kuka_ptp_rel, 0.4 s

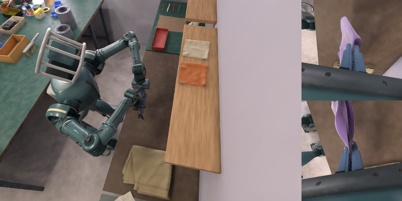R joints 112 29 -96 103 106 -77 -17, 445 -34 997, 13 21 -97, 99 0 13, 3. L joints 111 33 -94 105 104 -81 -19, 443 71 997, 13 -16 -98, 99 0 14, 3. Torso joints 311. Base. Camera 598 -537 1929, -9 52 -85, 99 17 0

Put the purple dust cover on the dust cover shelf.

R: PTP_REL {A1 -0.01, A2 0.08, A3 -0.48, A4 0.29, A5 -0.14, A6 0.51, A7 0.07}
R: GRIP(4.1)
L: PTP_REL {A1 0.44, A2 -0.06, A3 -1.03, A4 0.17, A5 0.15, A6 0.89, A7 -0.03}
L: GRIP(3.9)
SET_torso({t1 29.3})
